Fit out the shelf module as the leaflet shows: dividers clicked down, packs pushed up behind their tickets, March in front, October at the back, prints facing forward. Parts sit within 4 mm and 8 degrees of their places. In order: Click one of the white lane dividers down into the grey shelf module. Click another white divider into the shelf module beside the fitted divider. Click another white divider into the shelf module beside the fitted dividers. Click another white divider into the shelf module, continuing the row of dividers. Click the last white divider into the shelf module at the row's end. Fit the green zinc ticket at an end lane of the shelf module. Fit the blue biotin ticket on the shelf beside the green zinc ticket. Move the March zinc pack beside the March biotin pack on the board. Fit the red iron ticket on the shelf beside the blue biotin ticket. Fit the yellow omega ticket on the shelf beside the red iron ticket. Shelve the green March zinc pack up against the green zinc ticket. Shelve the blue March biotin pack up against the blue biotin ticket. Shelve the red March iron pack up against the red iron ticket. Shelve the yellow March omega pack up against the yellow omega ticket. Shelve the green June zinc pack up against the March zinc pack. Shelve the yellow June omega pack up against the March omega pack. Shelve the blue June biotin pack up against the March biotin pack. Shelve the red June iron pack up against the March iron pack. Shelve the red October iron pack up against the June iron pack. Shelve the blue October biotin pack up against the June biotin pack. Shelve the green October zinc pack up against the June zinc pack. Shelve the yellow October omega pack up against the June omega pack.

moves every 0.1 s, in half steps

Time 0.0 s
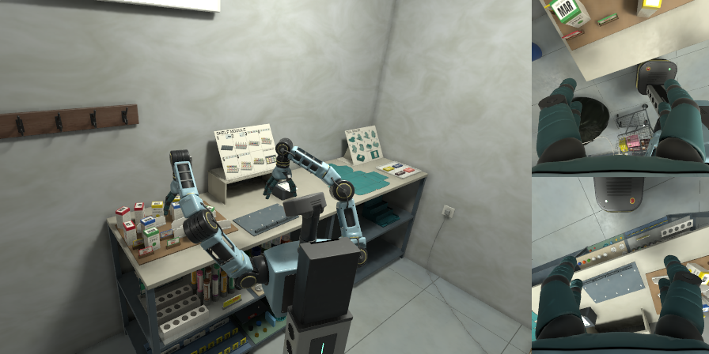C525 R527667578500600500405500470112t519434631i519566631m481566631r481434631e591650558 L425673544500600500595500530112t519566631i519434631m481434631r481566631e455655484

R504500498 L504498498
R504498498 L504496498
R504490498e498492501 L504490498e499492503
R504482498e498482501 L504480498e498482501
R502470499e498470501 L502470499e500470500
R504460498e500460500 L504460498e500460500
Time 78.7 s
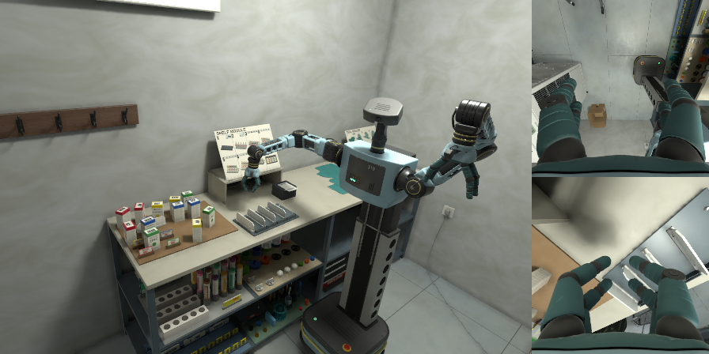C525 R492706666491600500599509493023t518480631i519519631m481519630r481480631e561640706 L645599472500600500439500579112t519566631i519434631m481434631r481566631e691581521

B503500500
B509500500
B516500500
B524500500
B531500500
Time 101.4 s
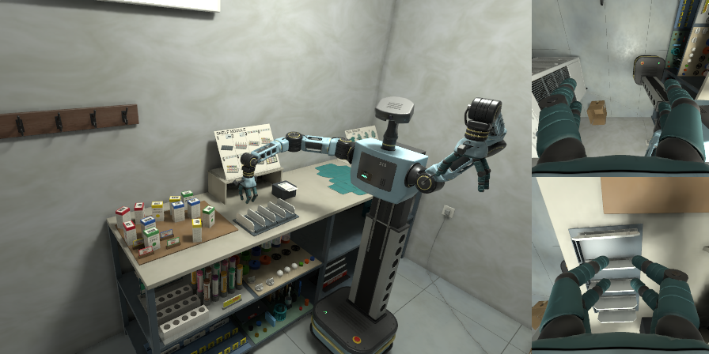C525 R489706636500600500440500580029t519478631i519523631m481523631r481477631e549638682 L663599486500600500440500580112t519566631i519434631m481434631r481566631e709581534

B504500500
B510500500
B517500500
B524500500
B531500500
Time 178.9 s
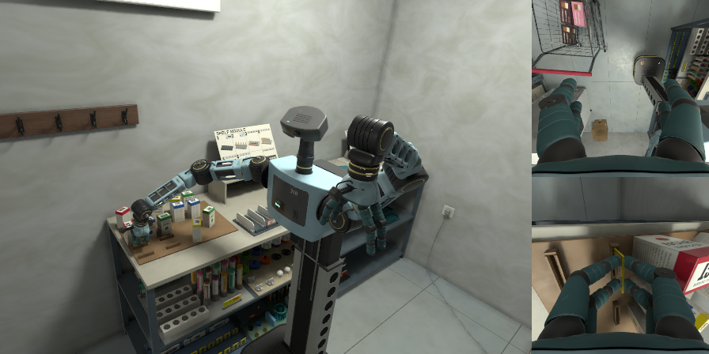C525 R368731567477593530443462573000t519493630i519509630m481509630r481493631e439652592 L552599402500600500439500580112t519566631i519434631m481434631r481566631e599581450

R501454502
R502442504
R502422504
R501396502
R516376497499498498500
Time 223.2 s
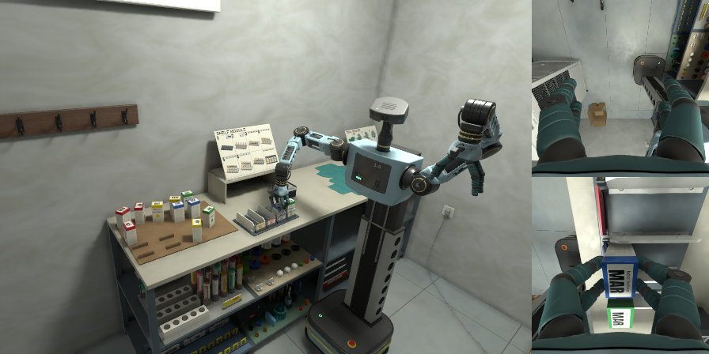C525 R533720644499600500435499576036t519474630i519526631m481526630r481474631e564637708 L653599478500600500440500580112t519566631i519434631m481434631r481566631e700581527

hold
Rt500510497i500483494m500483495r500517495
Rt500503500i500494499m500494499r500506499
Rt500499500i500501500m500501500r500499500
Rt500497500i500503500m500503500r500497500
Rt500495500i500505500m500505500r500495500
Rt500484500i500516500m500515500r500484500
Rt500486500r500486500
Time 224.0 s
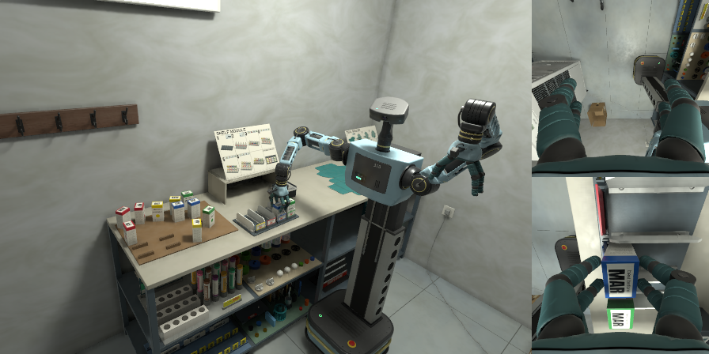C525 R533720644499600500435499576056t519463631i519536631m481535631r481465631e564637708 L653599478500600500440500580112t519566631i519434631m481434631r481566631e700581527

Rt500491500i500510500m500510500r500490500
hold
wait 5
R501494502
R501474502
R500448504500502500500
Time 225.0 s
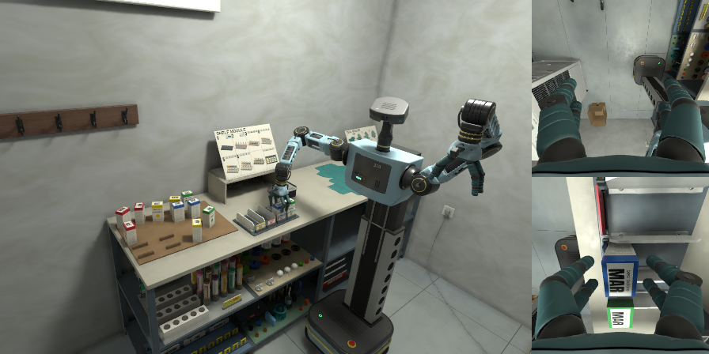C525 R533719644499600500435499576068t519458631i519542631m481542631r481458631e564637709 L653599478500600500440500580112t519566631i519434631m481434631r481566631e700581527

R497426523500516500500
R492416550500536500500
R484436592499566498500e574478543
R477462631499594498500e590480545
R472486657499612498500e592482540
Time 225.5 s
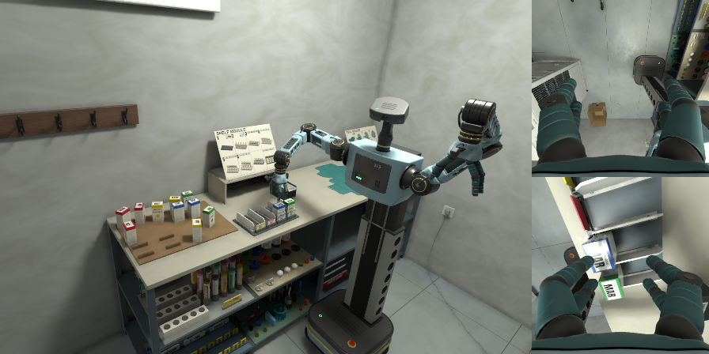C525 R530706656499600500461500592068t519458631i519542631m481542631r481458631e576633715 L653599478500600500440500580112t519566631i519434631m481434631r481566631e700581527

R470496667502618499500e584480530
R470498667502620499500e574484524
R471498660502614499500
R475498634503596501500
R482500602503574501500
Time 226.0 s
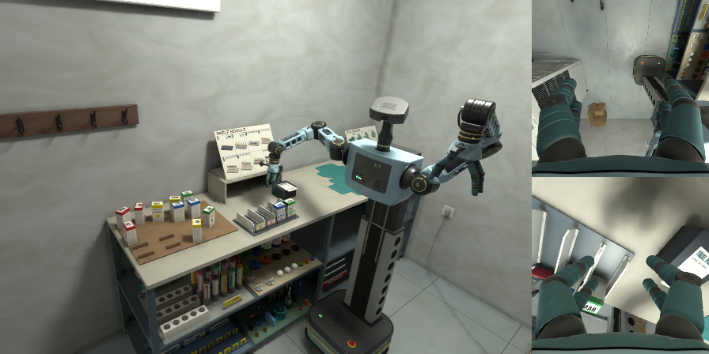C525 R524706688500600499539500592068t519458631i519542631m481542631r481458631e590630720 L653599478500600500440500580112t519566631i519434631m481434631r481566631e700581527

R490500561503546501500
R496498530
hold
hold
hold
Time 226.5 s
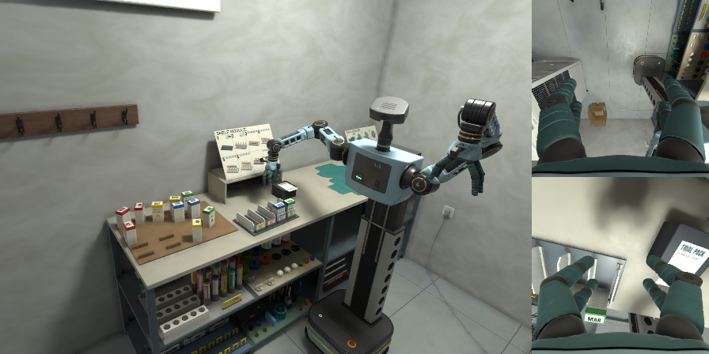C525 R523705696500600500557500582068t519458631i519542631m481542631r481458631e592629721 L653599478500600500440500580112t519566631i519434631m481434631r481566631e700581527

hold
B502500500
B506500500
R500500500 B511500500
B515500500
B520500500
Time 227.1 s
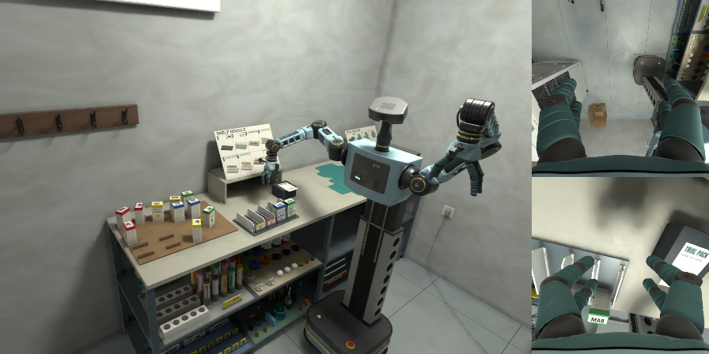C525 R520705694500600500557500582068t519458631i519542631m481542631r481458631e588629718 L651599477500600500440500580112t519566631i519434631m481434631r481566631e697581524

B524500501
B529500501
B532500501
B536500500
B540501500
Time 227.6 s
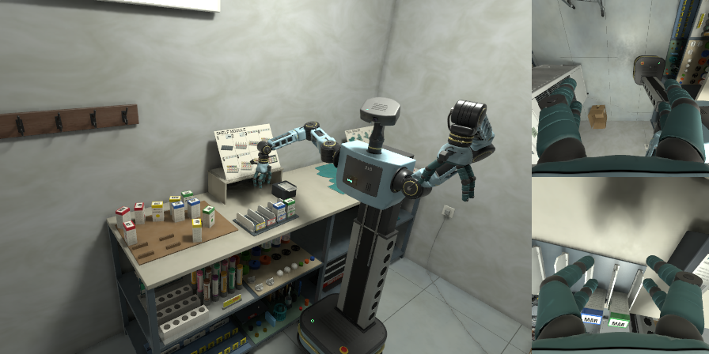C525 R507705684500600500557500582068t519458631i519542631m481542631r481458631e576629709 L639599467500600500440500580112t519566631i519434631m481434631r481566631e685581515

B544501500
B548500501
B551500501
B554500501
B556501501
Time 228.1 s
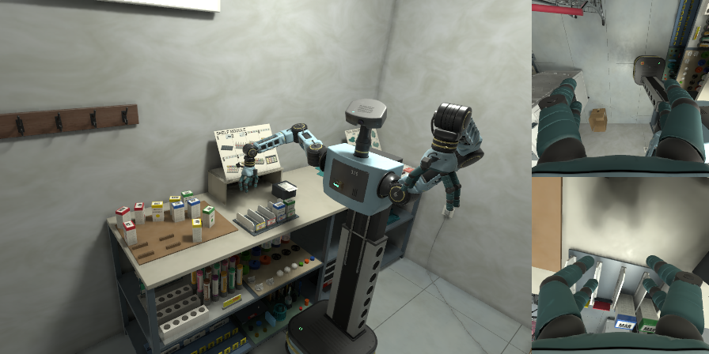C525 R487706668500600500557500582068t519458631i519542631m481542631r481458631e556629693 L619599451500600500439500580112t519566631i519434631m481434631r481566631e665581500

B559501501
B561501501
B563500501
B565500501
B567500501
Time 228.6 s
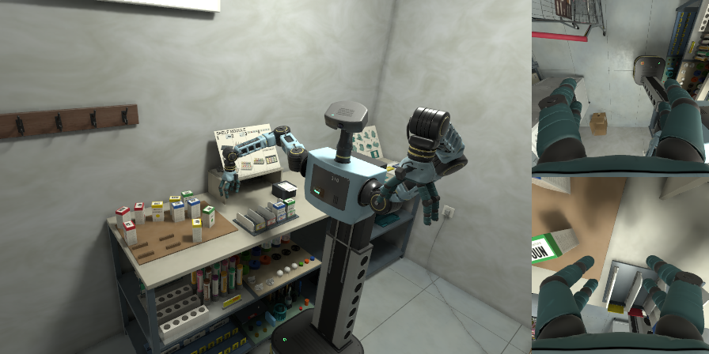C525 R461705648500600500556500583068t519458631i519542631m481542631r481458631e530629673 L594599431500600500439500579112t519566631i519434631m481434631r481566631e640581480

B568500501
B568501501
B569501501
B569501501
B569500501
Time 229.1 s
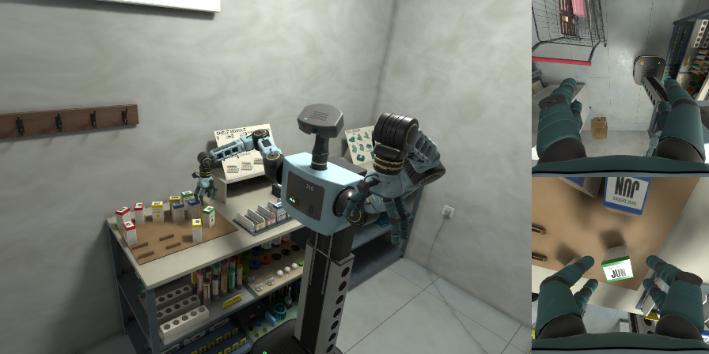C525 R432705625500600500556500583068t519458631i519542631m481542631r481458631e501629651 L566599409500600500439500579112t519566631i519434631m481434631r481566631e612581458

B569500501
B569500501
B568500501
B566501501
B565501501
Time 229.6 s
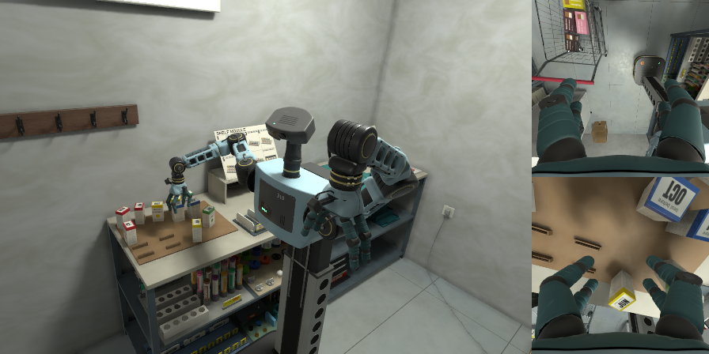C525 R404706603500600500556500583068t519458631i519542631m481542631r481458631e473629628 L538599387500600500438500579112t519566631i519434631m481434631r481566631e584581436

B563501501
B561500501
B559500501
B556500501
B553500500
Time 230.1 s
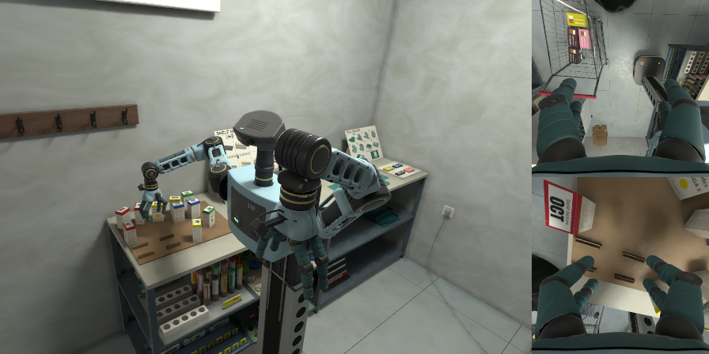C525 R379706583500600500555500583068t519458631i519542631m481542631r481458631e448629608 L514599367500600500438500579112t519566631i519434631m481434631r481566631e560581417

B550500500
B547501501
B544501501
B540500501
B536500500
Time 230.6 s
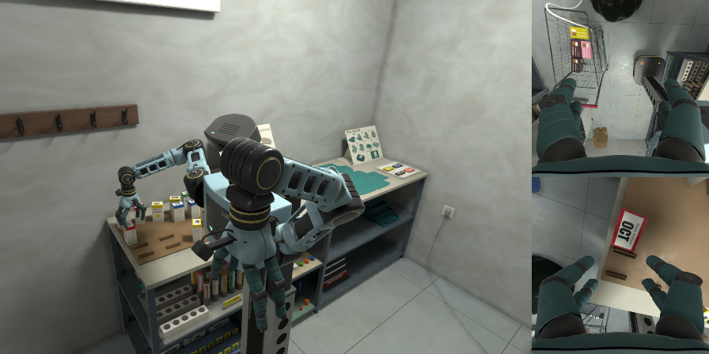C525 R360705567500600501555500583068t519458631i519542631m481542631r481458631e429629593 L495599352500600500438500578112t519566631i519434631m481434631r481566631e541581402

B532500500
B528500500
B523500501
B519500501
B515500500
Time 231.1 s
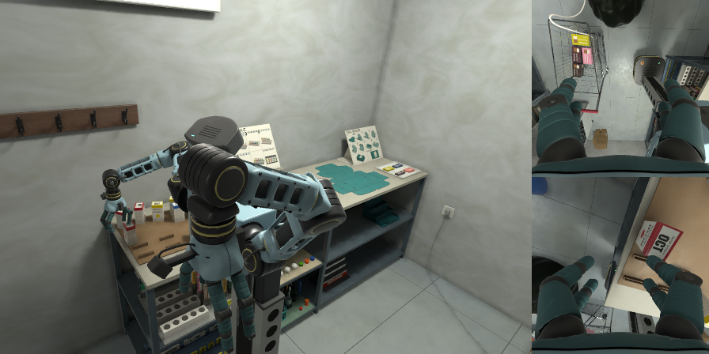C525 R349706559500600500555500583068t519458631i519542631m481542631r481458631e418629584 L485599344500600500438500578112t519566631i519434631m481434631r481566631e530581393

B510500500
B506500500
hold
hold
hold
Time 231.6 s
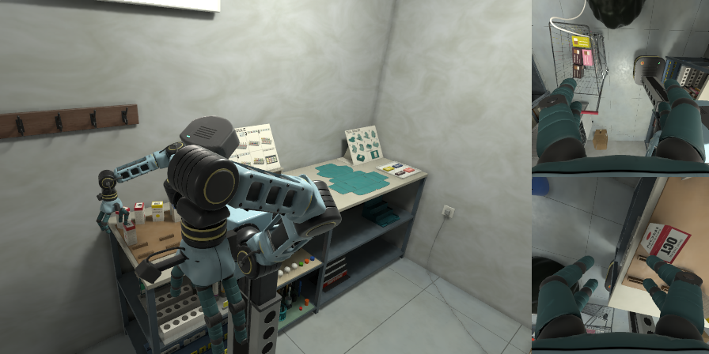C525 R347706557500600500555500583068t519458631i519542631m481542631r481458631e415629583 L482599342500600500438500578112t519566631i519434631m481434631r481566631e528581391

hold
hold
R496500520500514500500
R491498543500532500500
R482498583500556500500
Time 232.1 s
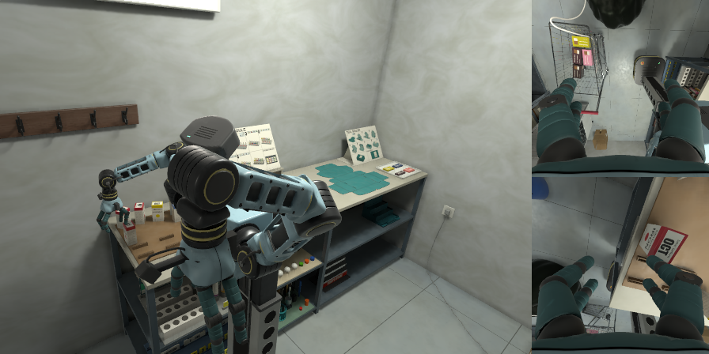C525 R346706559500600500560500580068t519458631i519542631m481542631r481458631e415629583 L482599342500600500438500578112t519566631i519434631m481434631r481566631e528581391

R476498612500576500500
R470498634500592500500e493506499
R468498644501600502500e481512497
R466498649501604502500e473516494
R466500649503604501500e460520489
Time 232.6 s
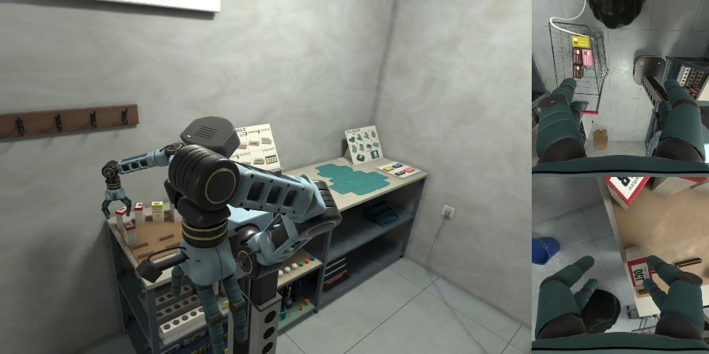C525 R340705585501600499595500530068t519458631i519542631m481542631r481458631e413630582 L482599342500600500438500578112t519566631i519434631m481434631r481566631e528581391

R468504644503602501500
R470512634503594501500
R478524602503572501500
R485532568503548501500
R493526534
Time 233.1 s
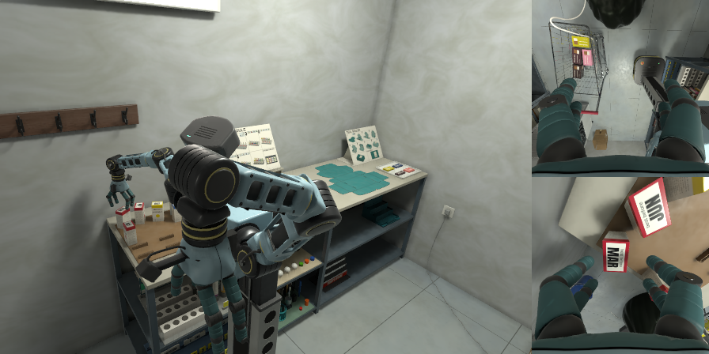C525 R334709609501600498596499472068t519458631i519542631m481542631r481458631e401635578 L482599342500600500438500578112t519566631i519434631m481434631r481566631e528581391

R498514514
R500502504503504503500
hold
hold
hold
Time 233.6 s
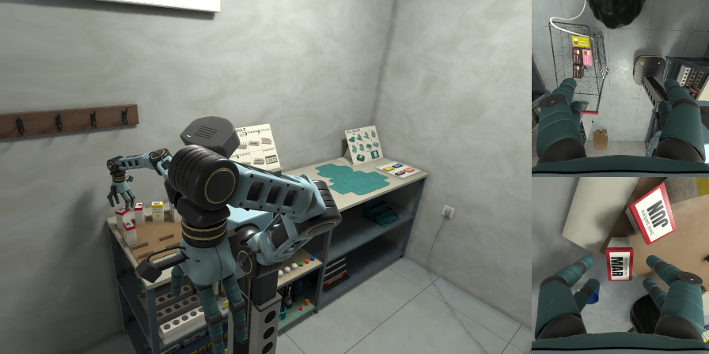C525 R333711611500600500594500467068t519458631i519542631m481542631r481458631e399636577 L482599342500600500438500578112t519566631i519434631m481434631r481566631e528581391

hold
hold
R502520499t500507500i500494500m500494500r500506500
R502540499500498500500t500513500i500488500m500488500r500512500
R502554499t500513500i500488500m500488500r500512500
R500552500t500512500i500488500m500488500r500512500
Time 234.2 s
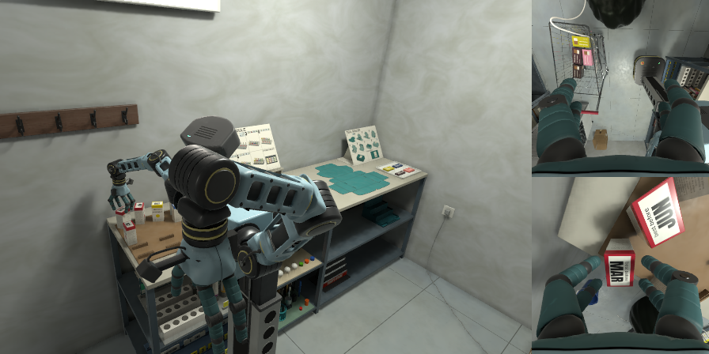C525 R333716611500600500595500468049t519469631i519533631m481533631r481467631e397637576 L482599342500600500438500578112t519566631i519434631m481434631r481566631e528581391

R500536500t500501500i500497500m500497500r500503500
R503518501502500499500t500506499i500489498m500490498r500511498
R503504501t500511497i500482495m500482495r500518495
Rt500516496i500476493m500477493r500523493
Ri500478493
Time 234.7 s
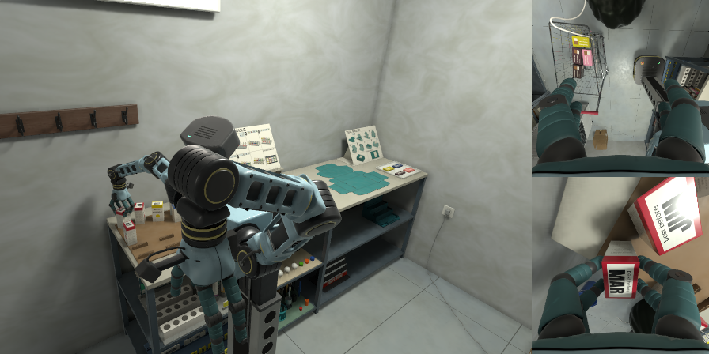C525 R333721611500600500595500468036t519475630i519527631m481526630r481474631e395639574 L482599342500600500438500578112t519566631i519434631m481434631r481566631e528581391

Rr500521493
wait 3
R502494499
R502480499
R502460499
R502428499
R504396498
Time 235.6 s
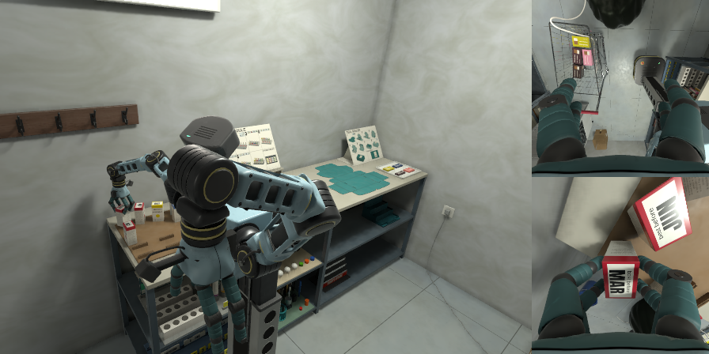C525 R333716611500600500595500468036t519475630i519527631m481526630r481474631e397637576 L482599342500600500438500578112t519566631i519434631m481434631r481566631e528581391

R506368493500496500500
R509358481500488500500e542466521
R517374446500462500500e559470524
R524404408500434500500
R533442373500410500500
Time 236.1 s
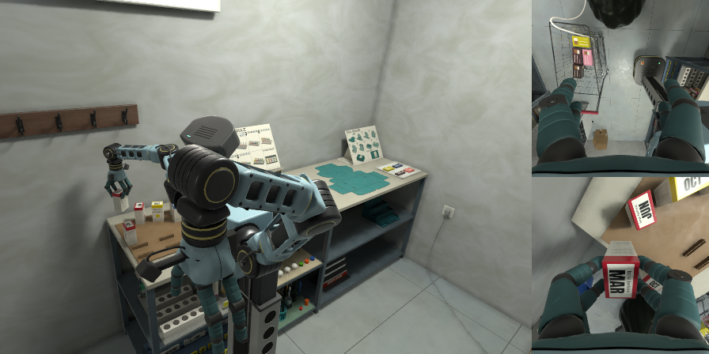C525 R335691604500600501599500484036t519475630i519527631m481526630r481474631e407630580 L482599342500600500438500578112t519566631i519434631m481434631r481566631e528581391

R538470354497396499500
R542490345497390499500e554492513
R543498342497388497500e539498509
R543500341497388497500e527500506
R543500341497388497500e510502502
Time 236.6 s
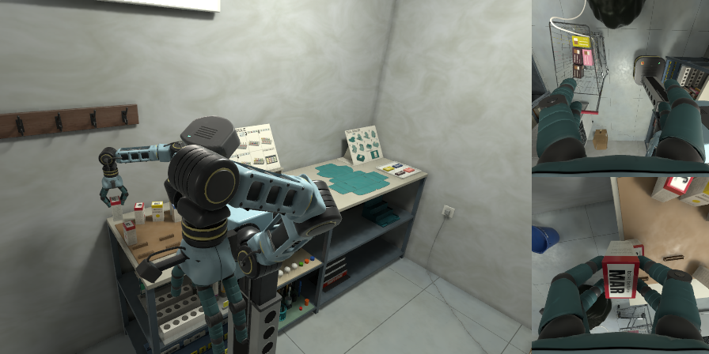C525 R342688574499600502583500556036t519475630i519527631m481526630r481474631e418628583 L482599342500600500438500578112t519566631i519434631m481434631r481566631e528581391

R543500341497388497500e496506500
R541500341497388497500e484508498
R541500341497386497500e466510493
R541500341497386497500e454510490
R543500341497386499500e440512483
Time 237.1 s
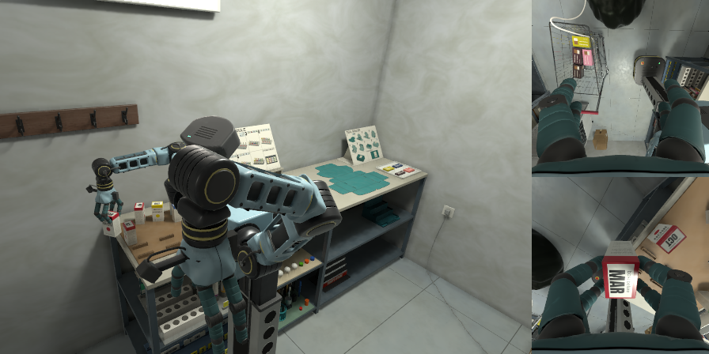C525 R350688542500600501519499598036t519475630i519527631m481526630r481474631e414629582 L482599342500600500438500578112t519566631i519434631m481434631r481566631e528581391

R543500342497388499500e429518479
R542500345497390499500
R540500355497396497500
R535500377497412497500
R526500407497434499500
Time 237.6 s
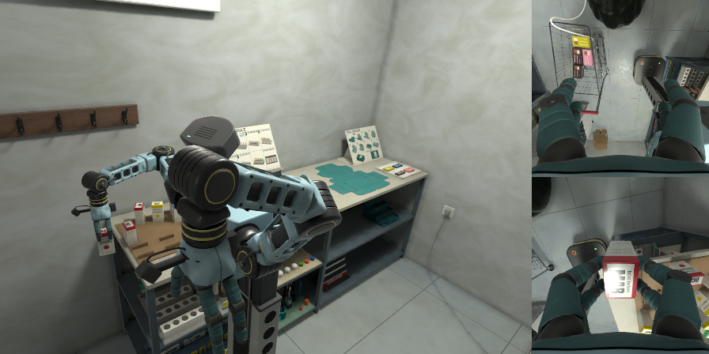C525 R357688512500600501448499585036t519475630i519527631m481526630r481474631e398632576 L482599342500600500438500578112t519566631i519434631m481434631r481566631e528581391

R519500443497458499500
hold
hold
hold
hold
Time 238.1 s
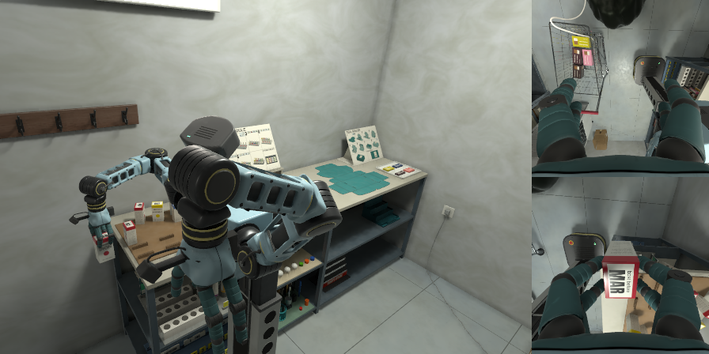C525 R359688505500600500433500574036t519475630i519527631m481526630r481474631e393633574 L483599342500600500438500578112t519566631i519434631m481434631r481566631e528581391

hold
hold
hold
hold
R501500502
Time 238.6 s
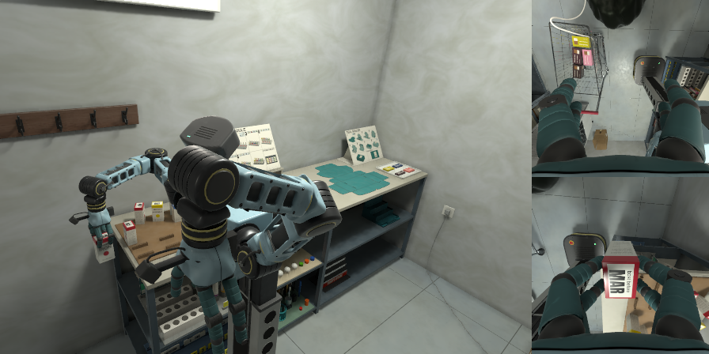C525 R359688505500600500433500574036t519475630i519527631m481526630r481474631e393633574 L482599342500600500438500578112t519566631i519434631m481434631r481566631e528581391

hold
hold
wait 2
B497500500
R503498501 B492500500
B486500500
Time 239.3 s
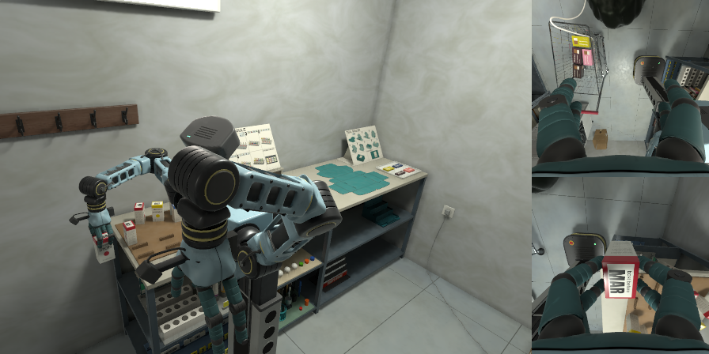C525 R359688505500600500433500574036t519475630i519527631m481526630r481474631e394633574 L483599342500600500438500578112t519566631i519434631m481434631r481566631e529581392

B480500500
B474500499
B468500499
B463499499
B458499500
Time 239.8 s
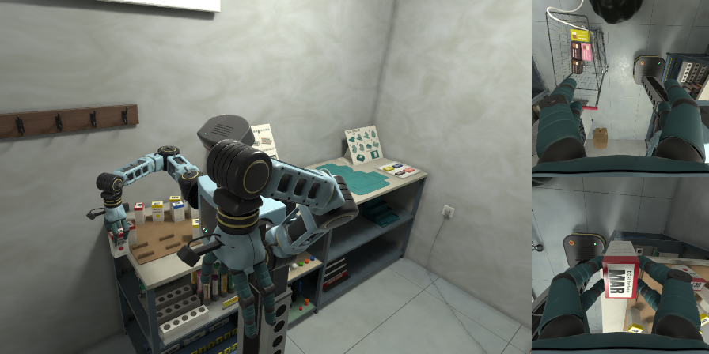C525 R371688515500600500433500574036t519475630i519527631m481526630r481474631e406633584 L494599351500600500438500579112t519566631i519434631m481434631r481566631e540581401

B453499500
B448500499
B444500499
B440500499
B437499499
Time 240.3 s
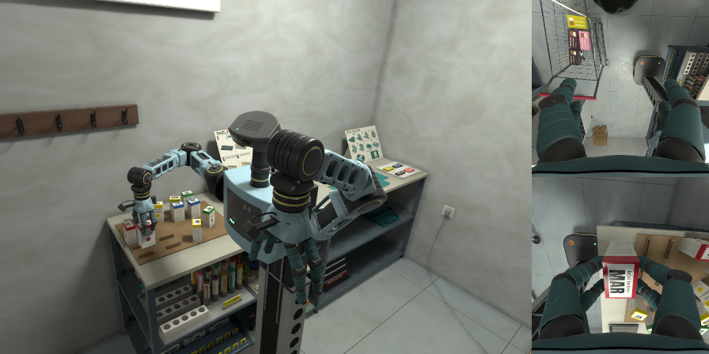C525 R393688533500600500433500575036t519475630i519527631m481526630r481474631e428633601 L516599369500600500438500579112t519566631i519434631m481434631r481566631e562581418

B433499499
B431499499
B428500499
B426500499
B425499499
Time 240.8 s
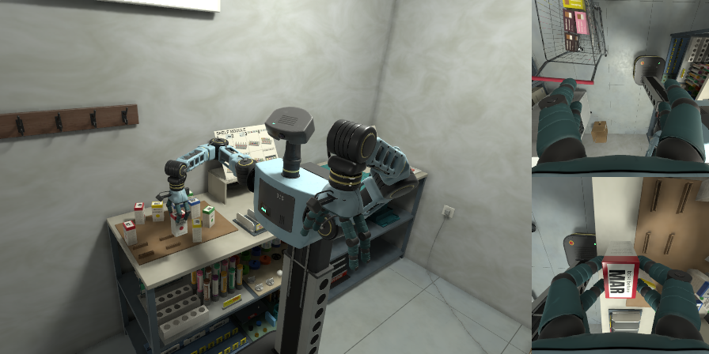C525 R421688556500600500434500575036t519475630i519527631m481526630r481474631e457633624 L543599392500600500439500579112t519566631i519434631m481434631r481566631e590581441

B425499499
B424499499
B423500499
B424499499
B425499498
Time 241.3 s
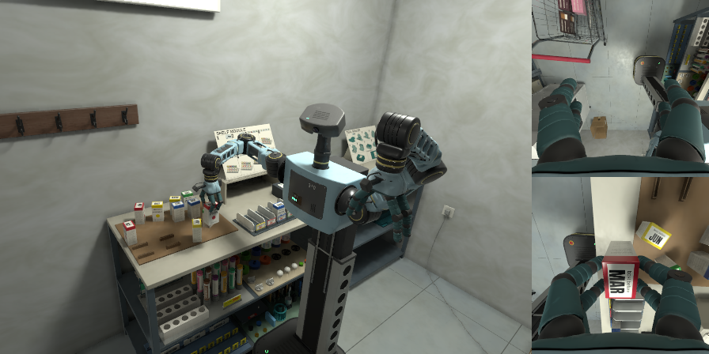C525 R453688581500600500434500575036t519475630i519527631m481526630r481474631e488633649 L574599417500600500439500579112t519566631i519434631m481434631r481566631e620581465

B427499499
B429500499
B431500499
B434500499
B437499499
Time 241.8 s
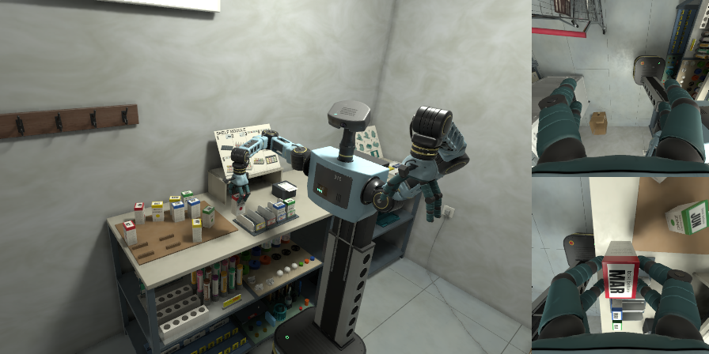C525 R482688605500600500434500575036t519475630i519527631m481526630r481474631e517633672 L603599439500600500439500579112t519566631i519434631m481434631r481566631e649581488

B441499499
B445499499
B449500499
B454500499
B459500499
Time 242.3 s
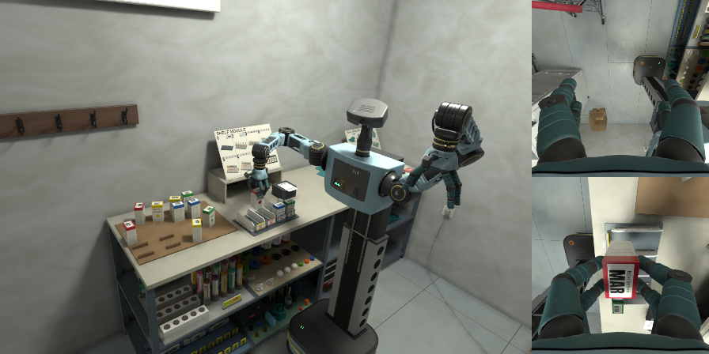C525 R505688623500600500435500576036t519475630i519527631m481526630r481474631e540633690 L625599457500600500440500580112t519566631i519434631m481434631r481566631e671581505

B464499500
B469500500
B475500500
B481500499
B487500500
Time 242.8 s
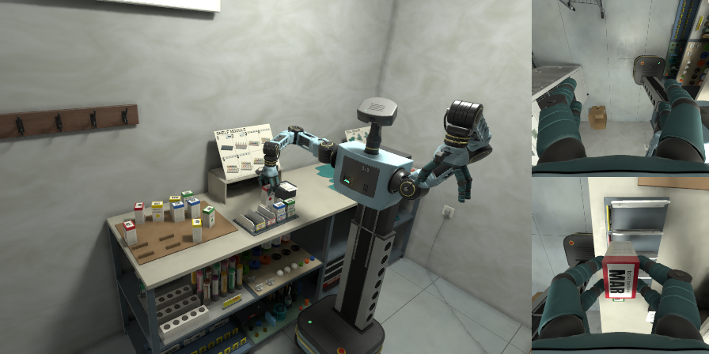C525 R517688632500600500435500576036t519475630i519527631m481526630r481474631e552633700 L637599466500600500440500580112t519566631i519434631m481434631r481566631e683581514

B493500500
hold
hold
hold
hold
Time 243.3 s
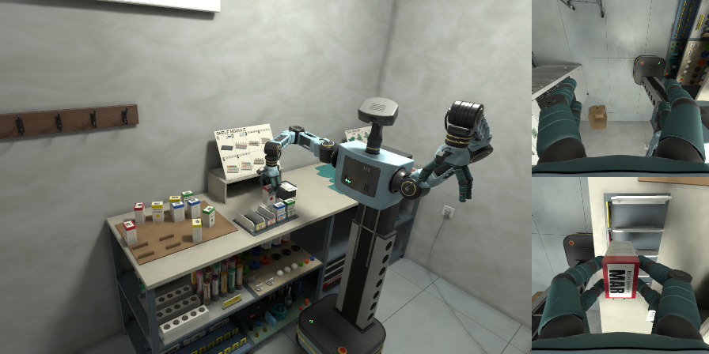C525 R517688633500600500435500576036t519475630i519527631m481526630r481474631e553633701 L637599467500600500440500580112t519566631i519434631m481434631r481566631e684581515

hold
hold
R503512503498498501500
R502526505
R502526505498498501500
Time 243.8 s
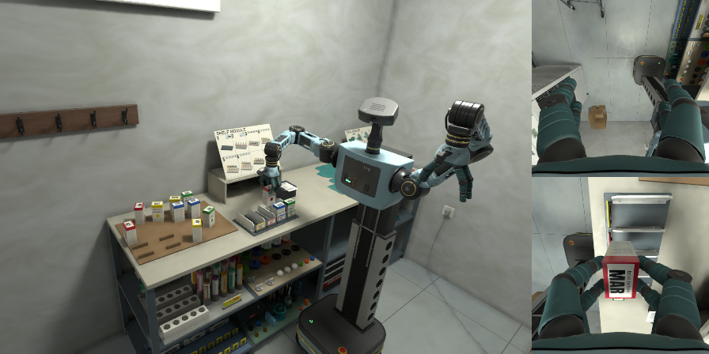C525 R518690633500600499434500575036t519475630i519527631m481526630r481474631e554633701 L638599467500600500440500580112t519566631i519434631m481434631r481566631e684581515

hold
hold
hold
hold
hold
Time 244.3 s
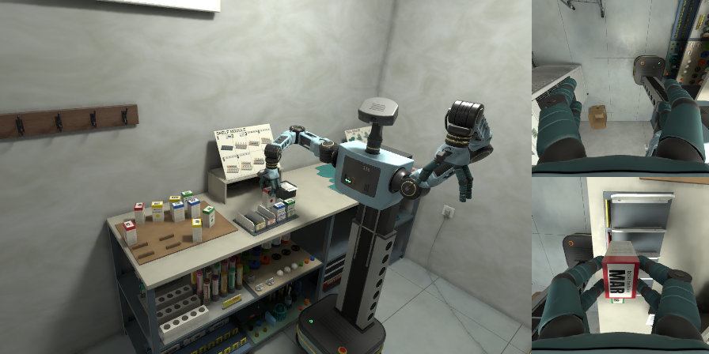C525 R518692634500600499434501575036t519475630i519527631m481526630r481474631e555633701 L638599467500600500440500580112t519566631i519434631m481434631r481566631e684581515

hold
R500520500
R500544500
R500576500
R500596500
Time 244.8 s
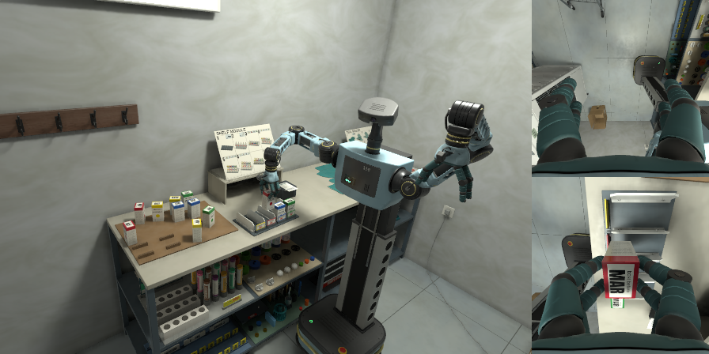C525 R518698633500600499434501575036t519475630i519527631m481526630r481474631e554633701 L638599467500600500440500580112t519566631i519434631m481434631r481566631e684581515

R502598499501500502500
R504590498
R507570497
R509554496
R508540494
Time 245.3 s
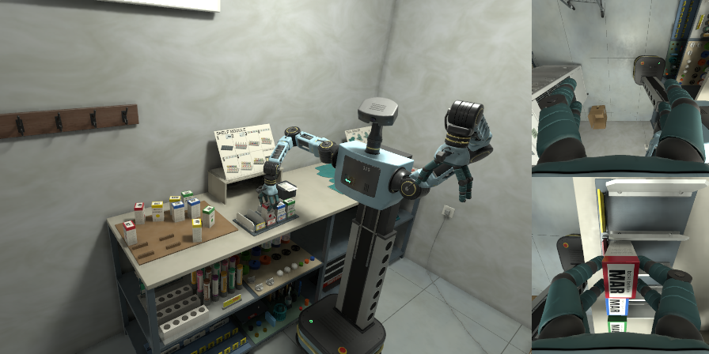C525 R518715633500600500434500575036t519475630i519527631m481526630r481474631e550635698 L638599467500600500440500580112t519566631i519434631m481434631r481566631e684581515

R508532494
R505524496
R504518498
hold
hold
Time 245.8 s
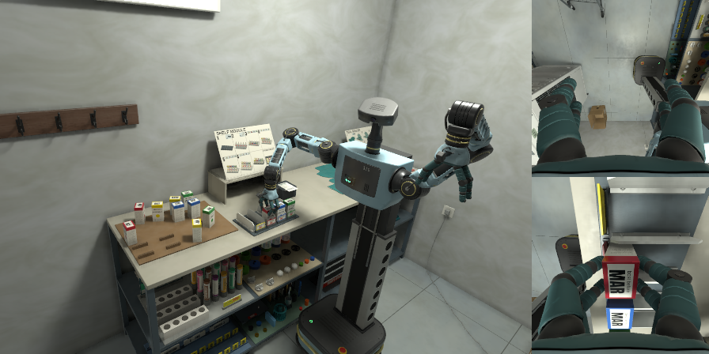C525 R519720632499600500434500575036t519475630i519527631m481526630r481474631e548637697 L638599467500600500440500580112t519566631i519434631m481434631r481566631e684581515

hold
Rt500510497i500483495m500484495r500515495
Rt500503499i500494499m500494499r500505499
Rt500499500i500501500m500501500r500499500
Rt500497500i500503500m500503500r500497500
R503500501t500495500i500505500m500505500r500495500
Rt500490500i500509500m500509500r500491500
hold
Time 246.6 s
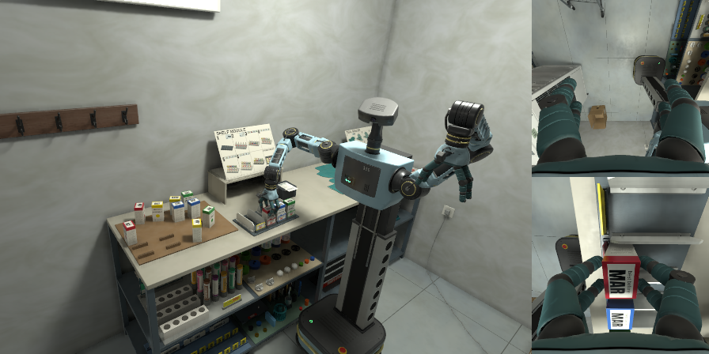C525 R519721632499600499434500575047t519469630i519532631m481531631r481469631e548637697 L638599467500600500440500580112t519566631i519434631m481434631r481566631e684581515

Rt500495500i500504500m500505500
Rr500498500
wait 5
R503494501
R503476501
R502452504
